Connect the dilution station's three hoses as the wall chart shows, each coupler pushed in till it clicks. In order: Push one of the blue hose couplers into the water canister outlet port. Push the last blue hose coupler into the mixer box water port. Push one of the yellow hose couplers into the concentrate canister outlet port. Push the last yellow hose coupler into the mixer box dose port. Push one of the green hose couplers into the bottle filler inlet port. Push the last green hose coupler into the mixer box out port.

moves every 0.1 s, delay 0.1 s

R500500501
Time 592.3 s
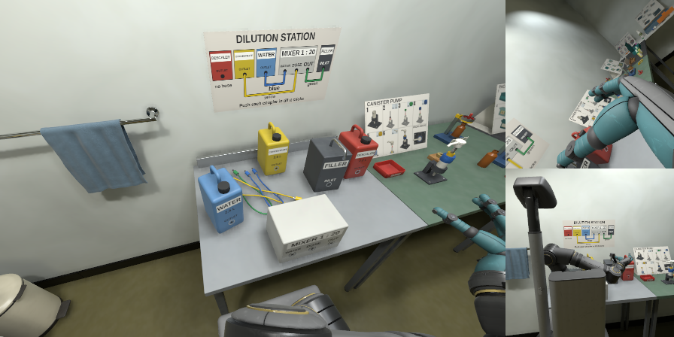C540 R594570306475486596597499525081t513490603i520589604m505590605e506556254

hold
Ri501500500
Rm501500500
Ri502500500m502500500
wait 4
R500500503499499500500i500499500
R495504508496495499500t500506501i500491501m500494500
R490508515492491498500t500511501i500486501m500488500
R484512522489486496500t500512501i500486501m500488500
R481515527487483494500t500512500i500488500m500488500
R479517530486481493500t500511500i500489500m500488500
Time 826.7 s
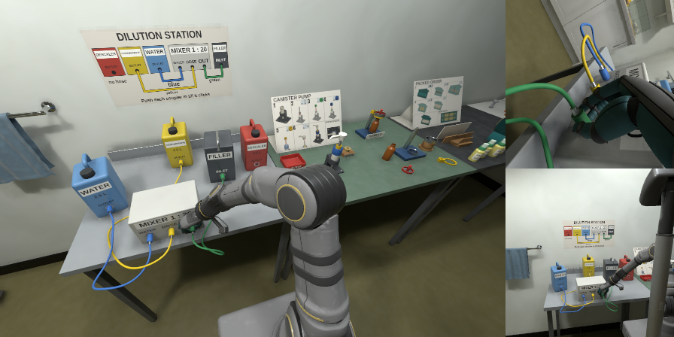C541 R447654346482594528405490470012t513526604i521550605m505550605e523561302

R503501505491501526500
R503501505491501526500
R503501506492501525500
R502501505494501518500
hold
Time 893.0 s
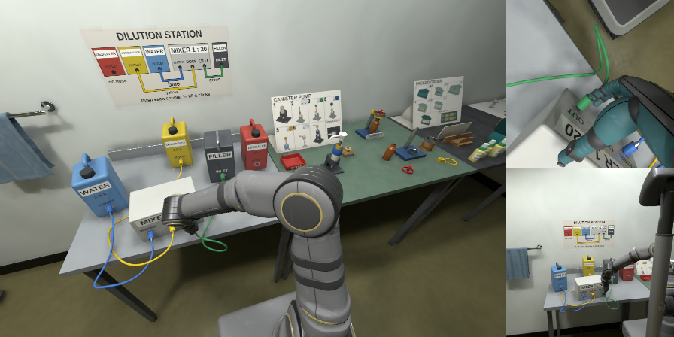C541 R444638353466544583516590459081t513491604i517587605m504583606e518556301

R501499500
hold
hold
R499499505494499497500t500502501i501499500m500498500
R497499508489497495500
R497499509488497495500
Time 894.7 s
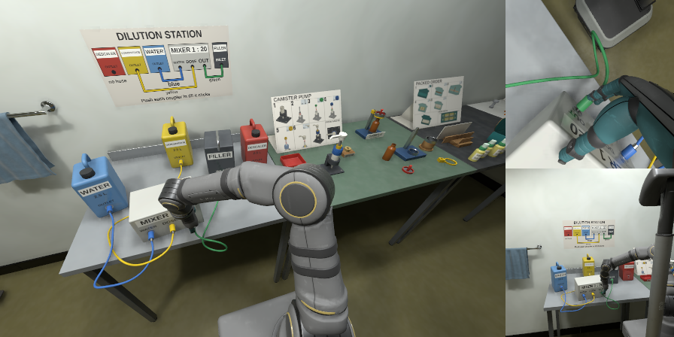C541 R444638356467558574523581446078t513494604i518582606m504585605e518561308

R501507499496500498500
R501506500
Rt500504501
Rt500506502i500503499
Rt500508502
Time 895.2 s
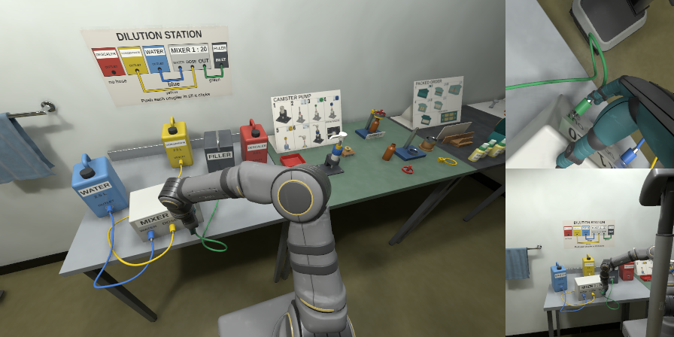C541 R444640355468562572525579444081t513488603i518582606m504585605e518562311

Rt500509503
Rt500511503
Rt500512503
Rt500513503
R500501501t500513503
R500495502t500514503
R499489505t499515504
R496486511494500497500
R494488516489500495500t499511502
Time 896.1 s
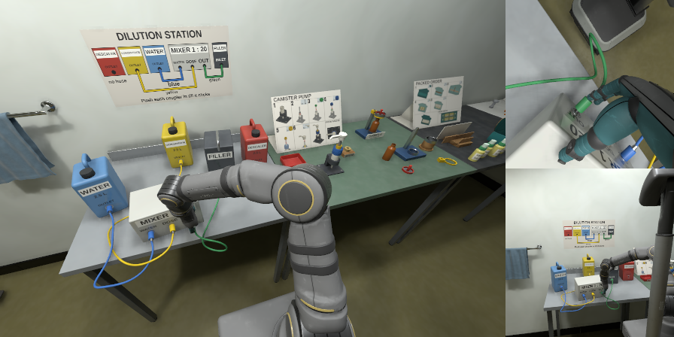C541 R443638356469562572525579443075t513496605i518582606m504585605e518562310

R495495514487500494500
R497501509489500495500t500502500
R500507503492500497500t500499500
R501512500495500498500t501499500
R502517499496500498500t501499500
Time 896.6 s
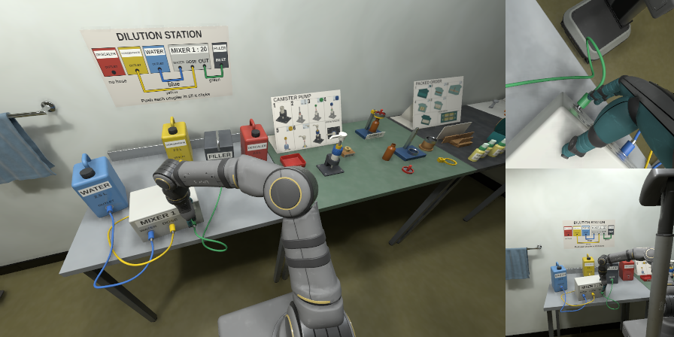C541 R446639355472572563529569434074t512497605i518583606m504585605e519570313

R502518499
R501516501
Rt501511503
R500509504497500499500t501516505
Rt501519506
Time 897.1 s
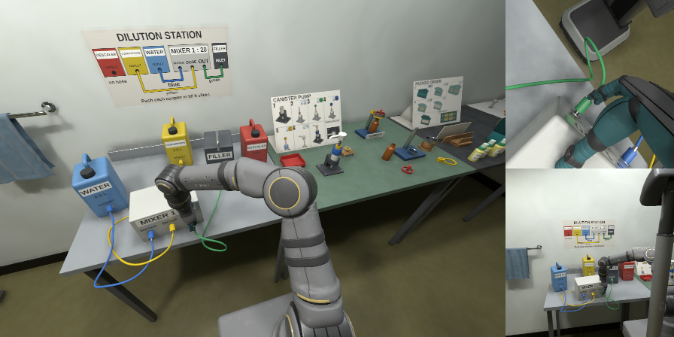C541 R446643354472573563529569433081t512483601i518583606m504585605e518570314

Rt501522506
Rt502525507
Rt502527507
Rt502529507
Rt502530506
R501510503t502532506
R501512503t503533506
R501513503t503535505
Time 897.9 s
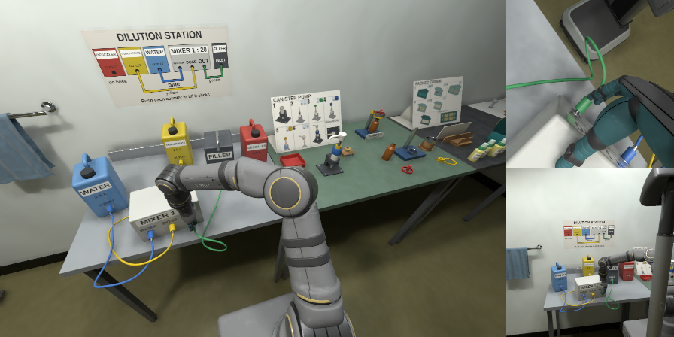C541 R446642354472572563529569434081t512484601i518583606m504585605e518570314

R501513503497500498500t503538505
R500512504499500499500t503540505
R500511505501500500500t504543505
R500511505501501500500t504545505
R500510506501501500500t504545504
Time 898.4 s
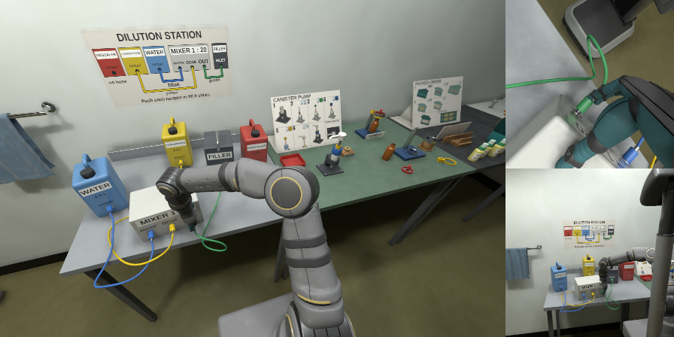C541 R446643355471570566528572436081t512484601i518584606m504585605e519569313

hold
R500510505t503543504
Rm500495501
Rt503541503
Rt503540504m499493501
Rm499492501
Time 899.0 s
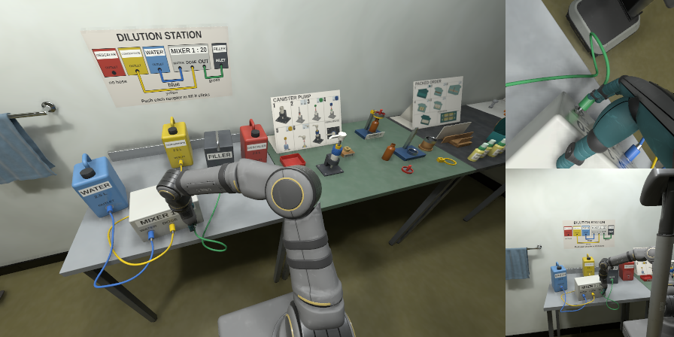C541 R445643355470566568527575439081t512486602i518584606m504589604e519568312

Rt503539504
Rm500491501
Rt503538504
Rm501490502
Rt503537505m501490502
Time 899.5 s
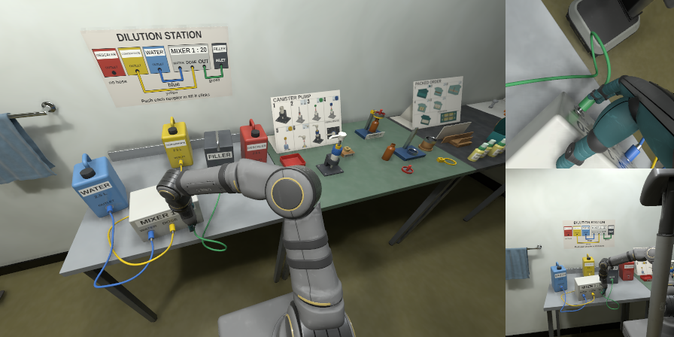C541 R445643355470567568527575439081t512486602i518584606m503588604e519568312

Rm501489502
Rt502536505
Rm501489501
Rm501489501
Rm501488501
hold
Ri500502499m500488501
Rm500487501
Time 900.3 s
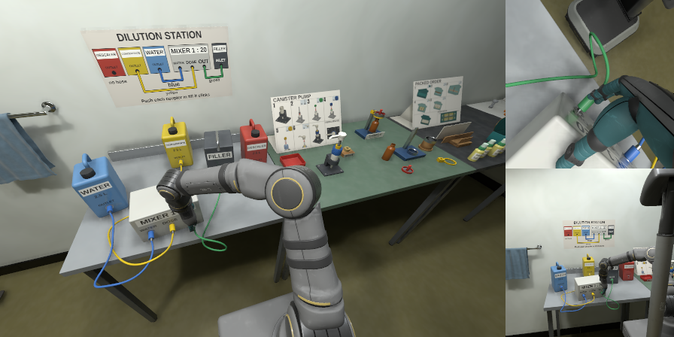C541 R446643355470567568527574439081t512485601i518584606m504587605e519569312

Ri500503498
Rt502538505i500504498
Ri500505497
R500509505498500499500i500505497m501487501
Ri500505496
Ri500506496
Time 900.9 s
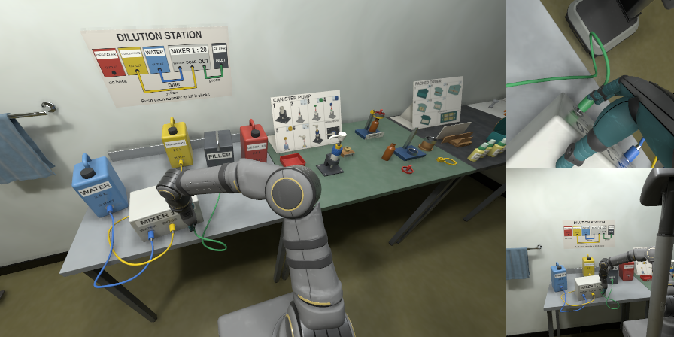C541 R446643355470567568527574438081t512485601i518583606m503586605e519569312

Ri500506496
Ri500501500m501486500
R500510504496500498500i500497502
R501510503495500497500i500496503
R502511502495500497500i500497502
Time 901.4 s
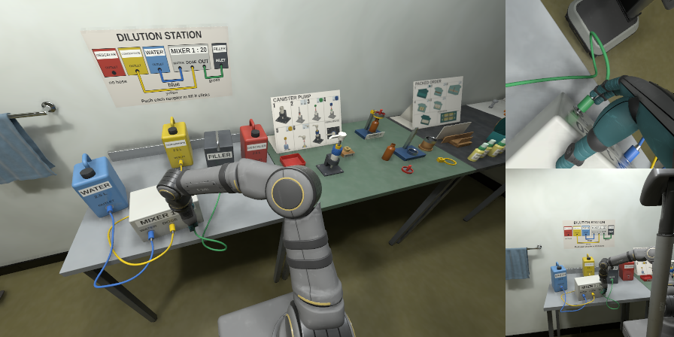C541 R446643355470567567527574438081t512485601i518588604m503585605e519569312

R502512502i500498501
hold
Rm500491501
R501511503497500498500i500501500
Rt502541506m500493501
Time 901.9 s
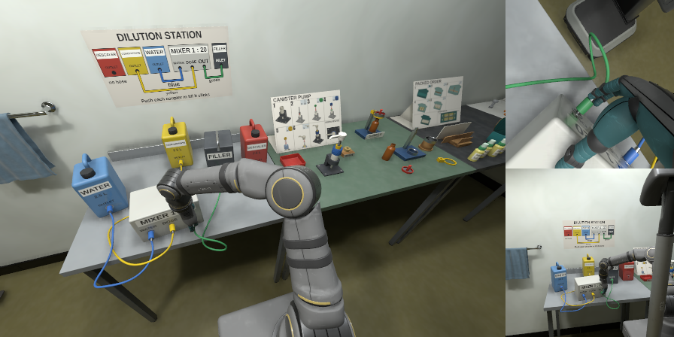C541 R446643354470569566528573437081t512483600i518584606m504582605e519569313

hold
Rm500494501
Rm500495501
hold
Rt502542506m501496500
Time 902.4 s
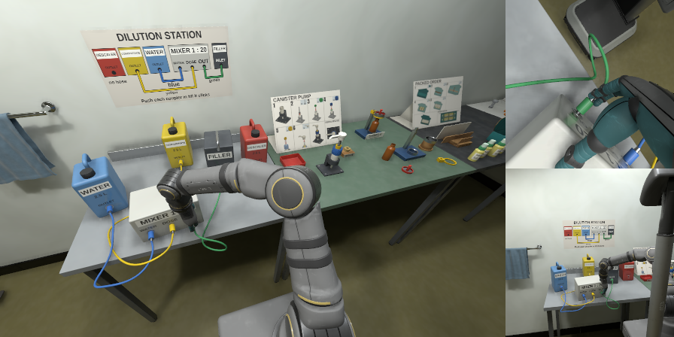C541 R446643354470569566528573437081t512482600i518585605m503582606e519569313

hold
R501511502m501497500
R501512502496500498500m500497500
R501512501t502543506m500498500
R501512501497500498500
R501512502498500499500m500499500
R501512503499500499500
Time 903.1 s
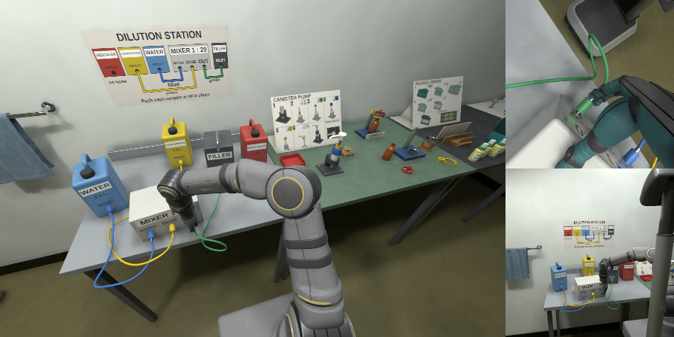C541 R446644354470568566528573438081t512481600i518585605m504582605e519569312

R500512504500500499500t501544506m500499500
R500511504500500499500m500499501
Rt501545506m500499501
Ri500499500
hold
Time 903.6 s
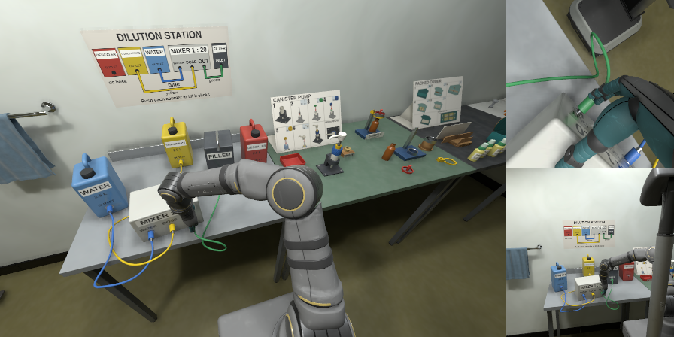C541 R446644355469566568527575440081t512482600i518586605m503586605e519568312

hold
hold
R500511504498501499500t501545505
R500510505499501499500m500497501
R499510505500501499500
R499510506501500499500t501545505m500496501
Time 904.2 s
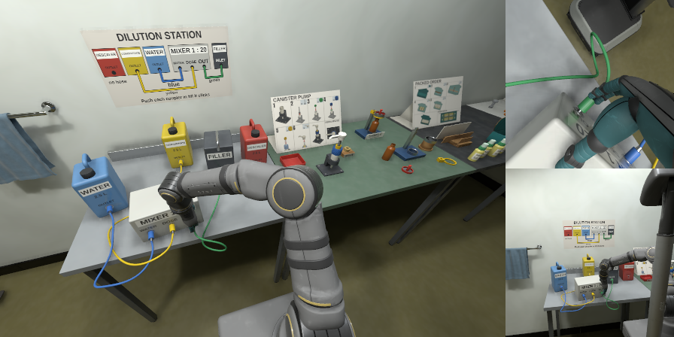C541 R446644355469565569526576440081t512483601i518586605m503587605e519568312

Rm501494501
Ri499499500
Rt501543504m501492501
Ri499499500m501491501
Rm501490501
Rt501542504m501489502
Rm502489502
R500510505m502488502
R500510506m502487502
R499509506499500499500t501541504m502486502
R499509507500500500500
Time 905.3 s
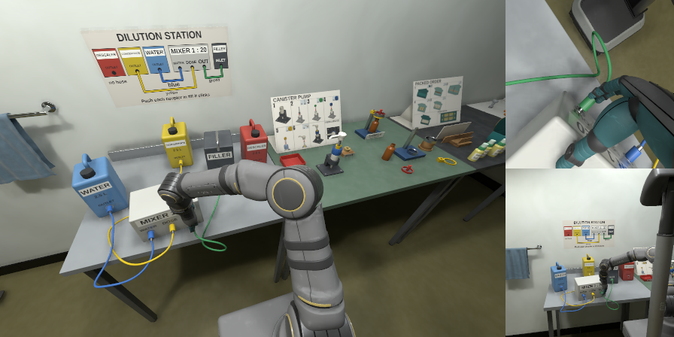C541 R445643355468564570526577442081t512485601i518585605m503589604e519568311

Rt500540505i499498501m502484502
hold
Rt500539504m502482502
Rm502481502
Rm502480502
hold
Rt500538504m502479501
Rm501478501
Rm501477501
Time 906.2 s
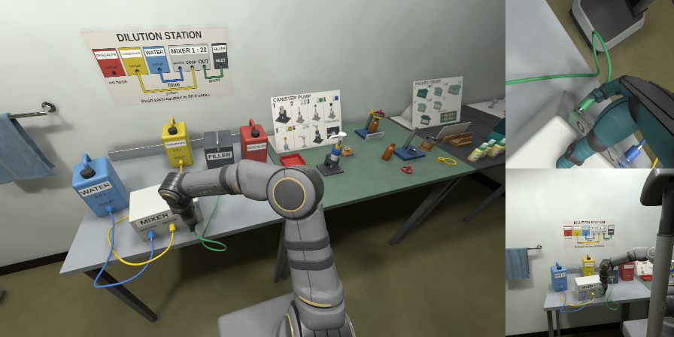C541 R445643355468564570526577442081t512485602i518585606m503589605e520568312

Rm501476501
Rt500538505
Rm502475501
Rt500538505i499499500m502474500
hold
Rm502474500
Ri499500499m502473499
hold
R499509508m502473499
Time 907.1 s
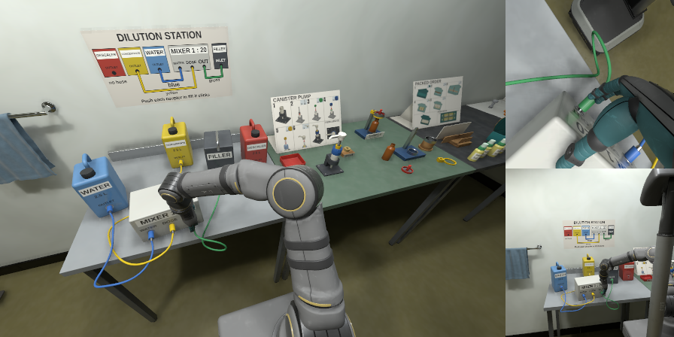C541 R445643355468564569526577441081t512485601i518583605m503587605e519568312

R499509509502500500500t500539505i499502500
R499508509503500500500i500502500
Ri500502500
Ri500502500m500479500
R499508507t500539505
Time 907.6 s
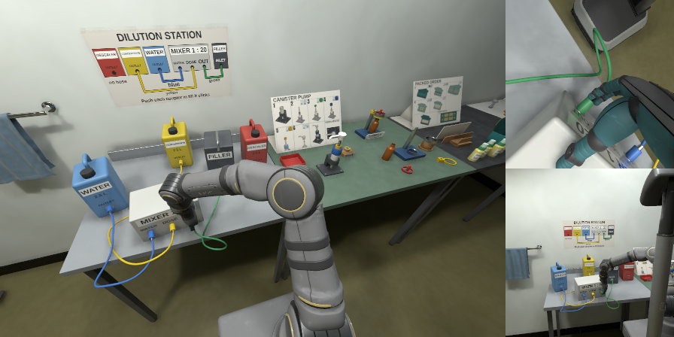C541 R445643356467563571526578443081t512485601i518584605m504583605e520567311

R499508507501501500500i500502499m500480500
Rt500540505i500499500
hold
R499508506m500481500
R500508504i500503499
R501508502500500499500t500540504
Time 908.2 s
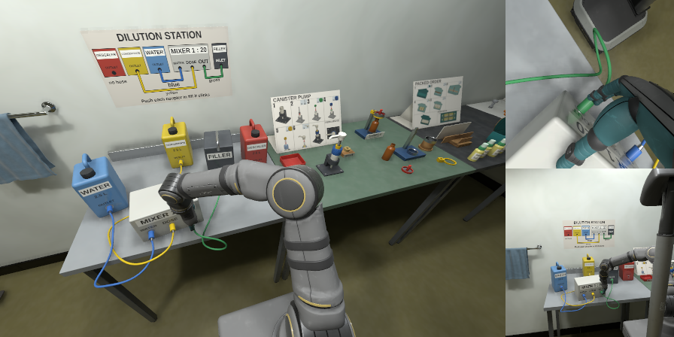C541 R445643356468563571526578443081t512485602i517582606m504583605e519567311

R502507500497500498500t500541504i500504498m500482501
R502506499494500497500i500505498
R502505498491501496500i500504498
R502504498491501496500t501542504i500503499m500485500
Rt501542504m500497499
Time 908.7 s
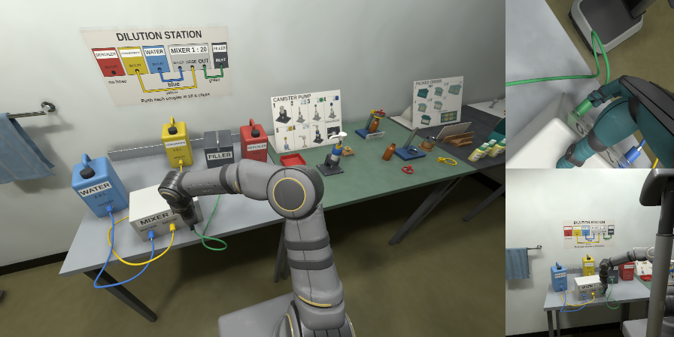C541 R446643355469566568527575440081t511485601i517583606m504576607e520568311

R502507497495500497500m500514499
R502508498t502541504m500516499
Rm500512499
hold
Rt502542504
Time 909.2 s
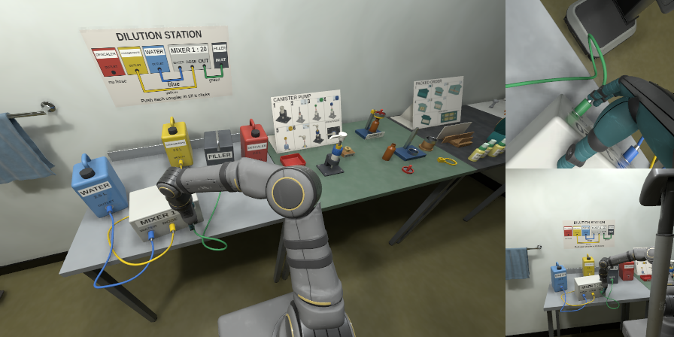C541 R442640358470569566528572437081t511486602i517583606m504583605e516566315

R502508497t503542504
R503506496t503543503m500501500
R503505494
R505506492
R506507490t503542503
R506507489t503541503
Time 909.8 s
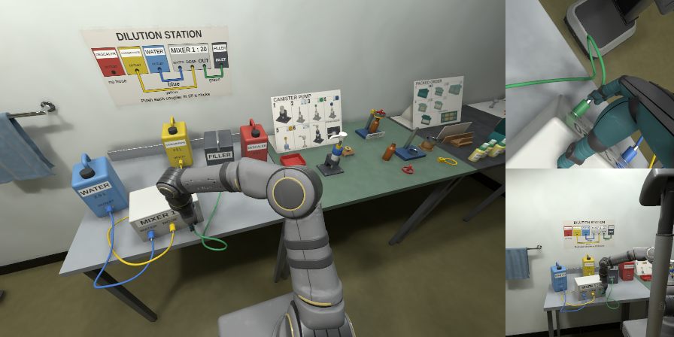C541 R443640357470569566528572437081t511488602i517583606m504585605e516566315

R506507490t503540503
R505507491i500502499
R504507493t502539503
hold
Rt502538504
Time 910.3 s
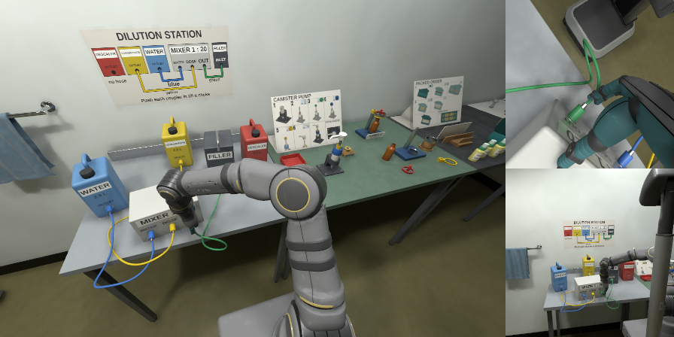C541 R444640355470569566528572437081t512488602i517582606m504585605e517564313

R503507496
Rt502537504
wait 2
R502500498
R502492499
R503478496
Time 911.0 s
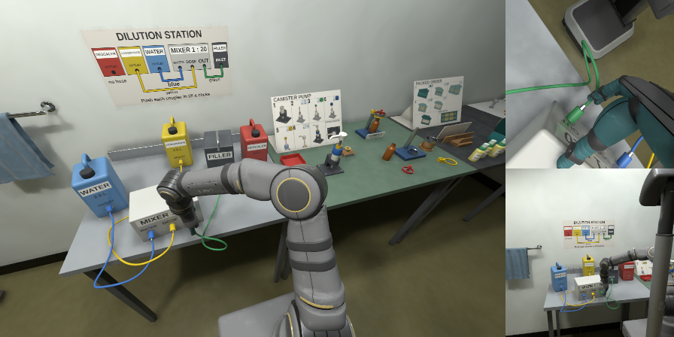C541 R444640354471570565529572437081t512487602i517582606m504585605e517564313

R504469493t502533503
R504474493t502525501
R502483496t501501500
Rt499479499
Rt499475498
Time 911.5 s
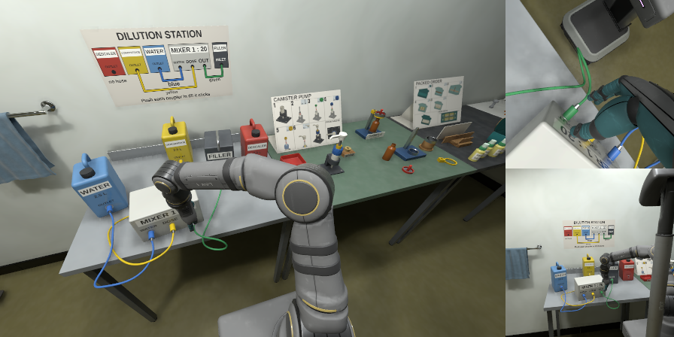C541 R445631352471571564529571435051t514520607i517582606m504585605e519561310

Rt499480497
hold
R501500501500499500500t500498499m500497500
R502501500499495497500t500507500i501497499m500491500
R503502499498491494500t500512500i501494499m500488500
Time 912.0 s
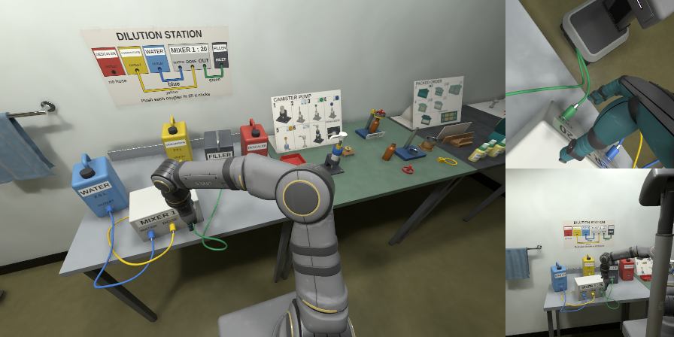C541 R445630352471571564529570435076t512495605i517582606m504585605e519561309

R503503497497486491500t500511500i500493499m500488500
R503505497497483489500t500510500i500492499m500488500
R503505497498481488500t500511500i500490500m500488500
R503506498499480487500t500510500i500489500m500495500
R502507499500479487500t500503500i500493500m500495500
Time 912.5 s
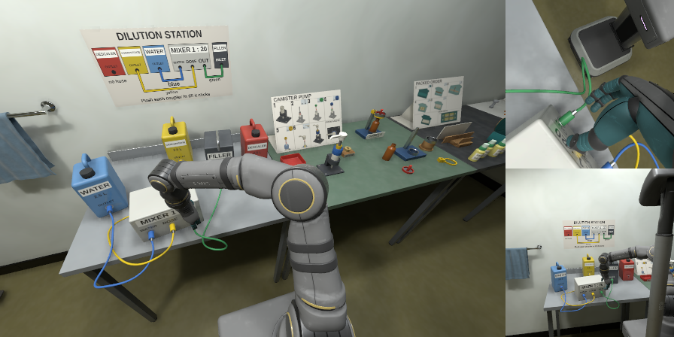C541 R446632351469576557548564440046t513510605i518571605m504567605e517563312

R502507500500479487500t500503500i500495500
R502507500501479487500
R501507500502479487500t501511498i500493499m500496499
R501508501503480487500t500502500i500498500m500499500
R500508502504479487500
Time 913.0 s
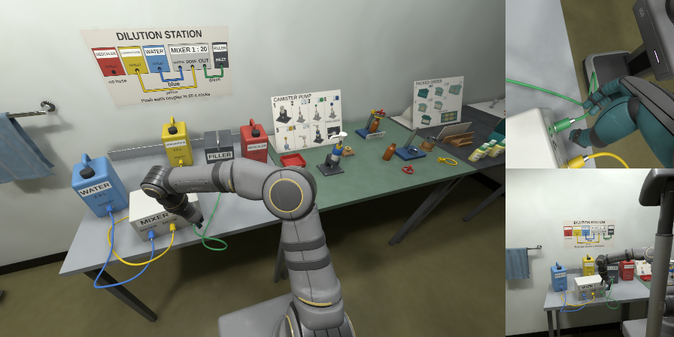C541 R447635350468582548574553458031t513518605i518561605m504561605e514566314

R500508502505480488500
R500508502506479488500t500498500
R500508502507479489500
R501508502508479489500
R500508502508480490500
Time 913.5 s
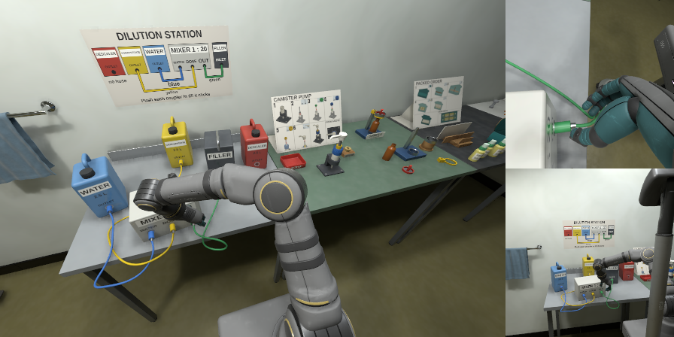C541 R446638350469584544590541485030t513518605i518561606m504561605e510567314

R501508502509480490500
R500508502510480491500
R500508502510479491500
R500509502511479492500
R500509503511480493500
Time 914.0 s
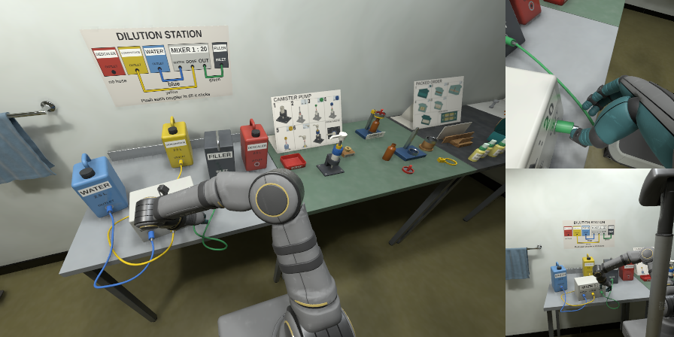C541 R446641351468583546595529515031t513518605i518561606m504561605e508567313

R498513505510483495500
R496517508508486496500
R493521511e492513511
R492523513
R493517510
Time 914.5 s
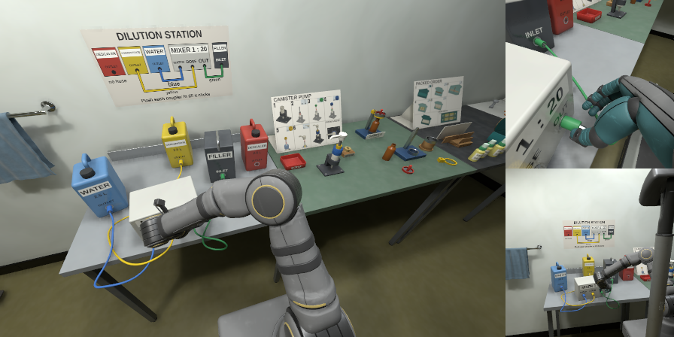C541 R445647354463580548590518539031t513518605i518561606m504561605e506567313

hold
hold
hold
R501500501
hold
hold
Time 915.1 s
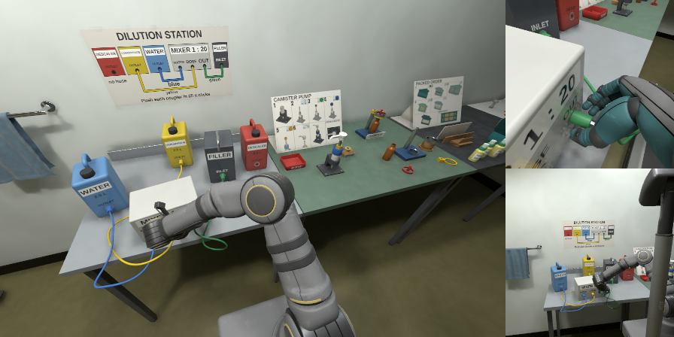C541 R443651356463579548590517540031t513518605i518561606m504561605e504571315

hold
Rt500505500i500494500m500495500
hold
Rt500505500i500494500m500495500
Rt500505500i500494500m500495500
Rt500504500i500494500m500495500
Rt500504500i500494500m500495500
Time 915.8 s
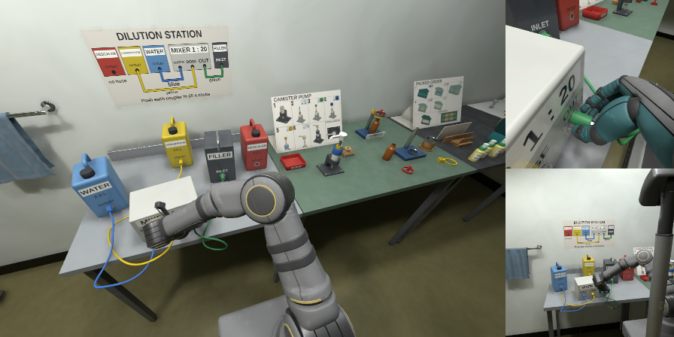C541 R443651356463579548590517540019t513523605i518554606m504555605e504571315

Rt500500499i500499500m500495500
Rt500505498i500495498m500498499
Rt501515495i499488495m500496497
Rt502525491i499483493m500493496
Rt503527489i499482492m500492496
hold
Ri497482492
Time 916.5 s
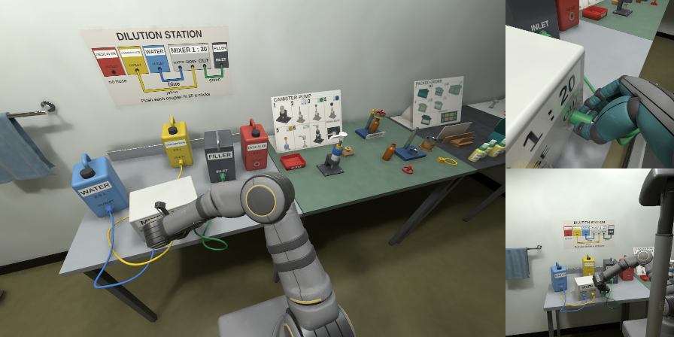C541 R443651356463579548590517540011t513527604i520550605m504551605e504571315

Rm500491496
Ri494485493
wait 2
R501500498
R502500497
R502500495
R503500494t504525489i494483492m501490495
R503500494
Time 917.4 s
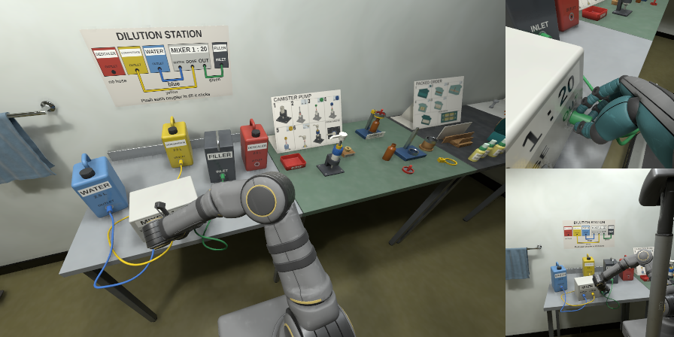C541 R443651356463579549590517540010t513527604i522548605m503551605e504571315

R503500495
hold
hold
Rt503526489i492484492
hold
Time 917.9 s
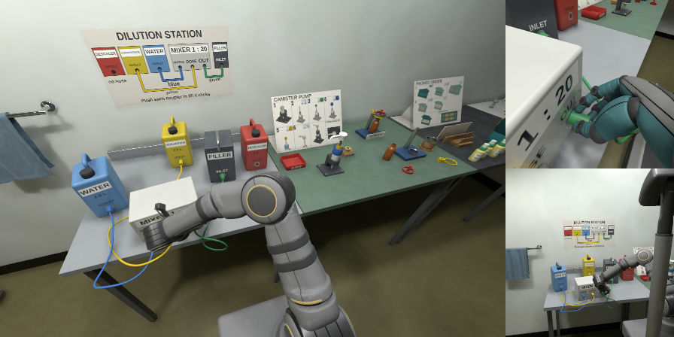C541 R444651355463579548590517540009t514527604i525546604m504551605e505570315

hold
R502501496i499485494
R502501494499501500500i501487495
R502501492500502500500
R503501491t501525489i497485493
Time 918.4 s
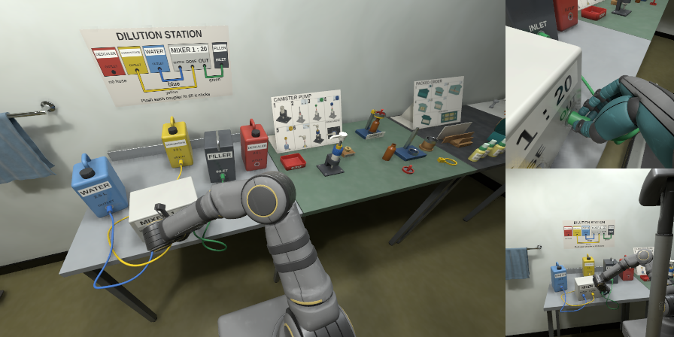C541 R444651354463579549590517540009t516527604i519547605m504550605e505570315

R503501491500502500500
R504501491499502500500
R503501493499502500500t499524489i503488495
Rt496519492i503491497m500494498
Rt497520491i502488494m500496498
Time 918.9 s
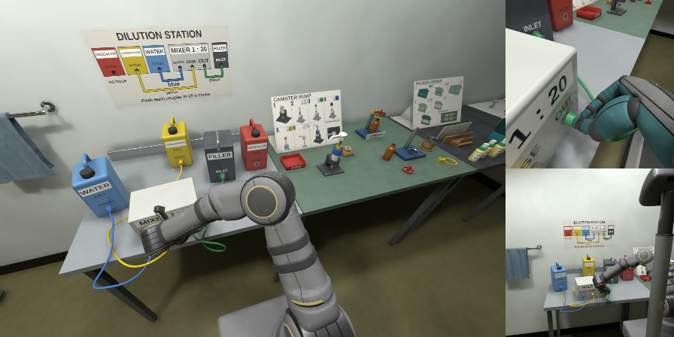C541 R444651352464579550591518538004t518530603i515546604m504548604e504570314

hold
Rt497516493i500489495
Rt497514494i500490496m500496498
hold
Rt495507497i499496498m500502500
Rt494495500i500507500m500509502
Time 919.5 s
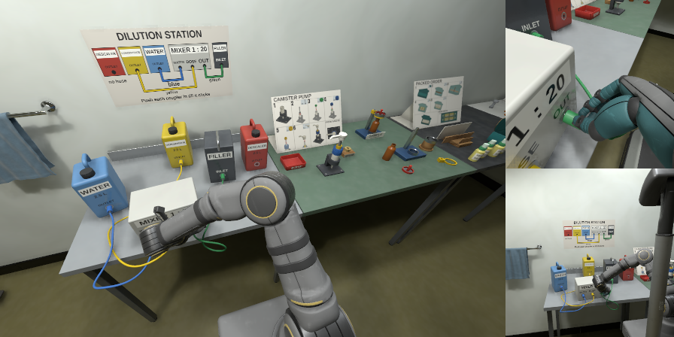C541 R444651351464579550591518537002t519532603i518546604m503547603e504569314

Rt494487502i500514501m500514502
Rt494485502i500515501
Rt495486502
Rt498493500i500504500
Rt500499500
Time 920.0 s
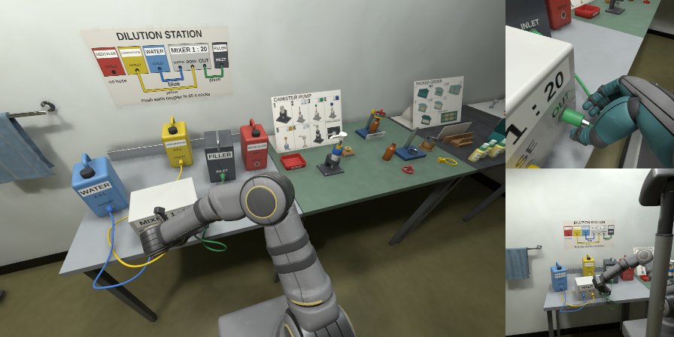C541 R445651351464579550591518537032t512517605i517561605m503560605e504570314

hold
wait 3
R498500503497500497500t500503500i500499500
R495500506494500495500t501512498i500494499m500497499
R494500507493499494500t500504499i500499500m500499500
R494500507493499494500t500499500i500499500
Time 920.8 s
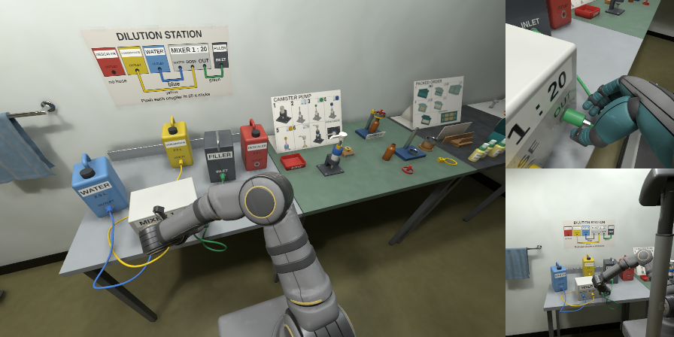C541 R444651352466581548592516537027t513520604i517560605m503560605e503571315

R497500505495499496500
hold
hold
hold
hold
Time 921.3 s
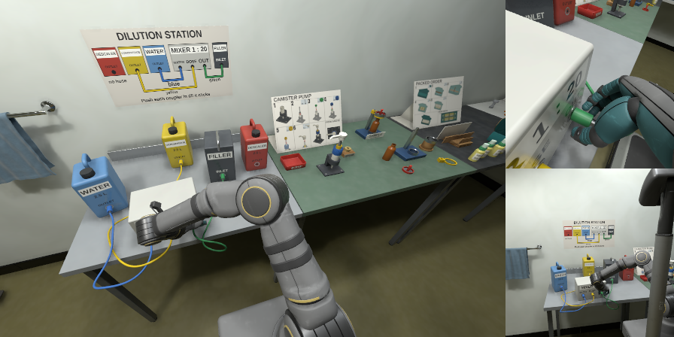C541 R443652353470586542592514537027t513520604i517559605m503560605e502573316

Rt500502500i500498500m500498500
Rt500504500i500496500m500495500
Rt500504500
Rt500504500i500496500m500495500
Rt500504500i500496500m500495500
Rt500504500i501500500m500498500
Rt500504500i500502500m500501500
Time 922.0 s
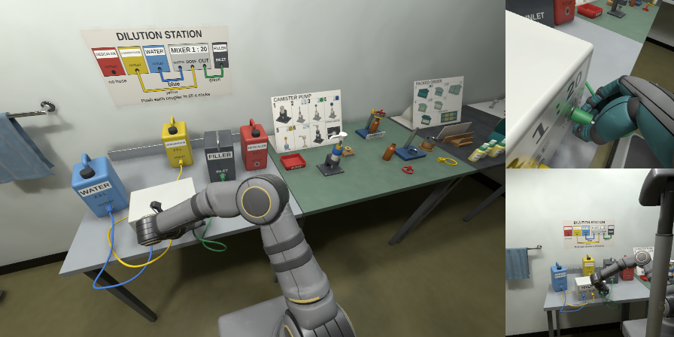C541 R443652353470586542592514537017t513525604i517555605m503554605e502573316

Rt500501500i500499500m500499500
Rt501510497i499492498m500494498
Rt502521491i499484495m501490496
Rt503529486i499479492m501487495
hold
Ri500480492m500488495
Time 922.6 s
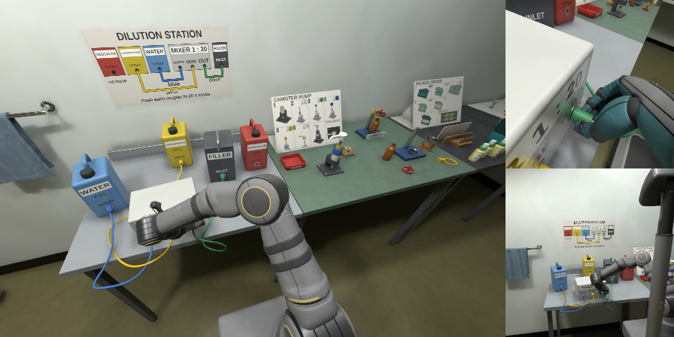C541 R443652353470586542592514537012t513529604i517553605m504553605e502573316

hold
hold
hold
R499499501499500503500
R499499502498500506500
